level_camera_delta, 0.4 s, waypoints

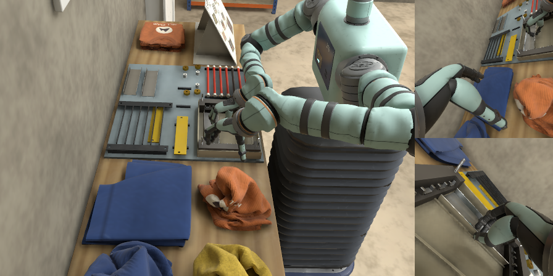R 79 894 1102, -17 98 0, -98 -17 -5, 4, tips 14 31 104, 21 48 105, 5 48 105. L 78 666 731, 1 100 0, 77 0 -64, 81, tips 13 10 103, 18 -89 104, 3 -90 105. Base. Camera 927, 3 66 75, 100 -5 0

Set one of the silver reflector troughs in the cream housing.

R493449509500500500510t499494499i500507500m500507500 L500500500 B500500500
